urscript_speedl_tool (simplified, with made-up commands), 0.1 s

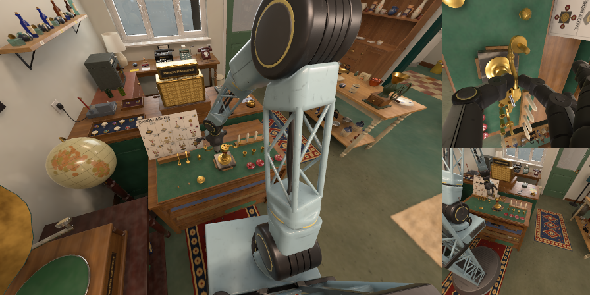R -40 685 616, -4 95 32, -29 -32 90, 2, tips 0 -14 175, 30 95 176, 0 11 178, -30 95 176. Base. Head -8 49. Camera 909, 0 75 66, 100 0 0

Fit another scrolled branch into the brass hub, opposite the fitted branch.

speedl(in_tool([-0.011, 0.000, 0.002, -0.02, 0.08, 0.03]), a=5)
rq_move(255)
set_thumb([0.000, 0.000, 0.000])
set_index([0.000, 0.000, 0.000])
set_middle([0.000, 0.000, 0.000])
set_ring([0.000, 0.000, 0.000])
set_base([0.000, 0.000, 0.00])
set_head([0.00, 0.00])
